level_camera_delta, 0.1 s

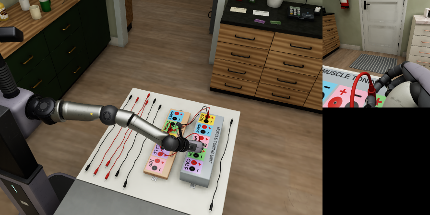R 190 1059 851, 29 67 68, 92 1 -40, 3, tips 15 27 92, 16 47 93, 5 38 52, -8 37 46. Base. Camera 1185, 0 69 72, 100 -1 0

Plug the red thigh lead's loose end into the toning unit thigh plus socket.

R501507500500500500497t501515491i503487491m500500500r500499501
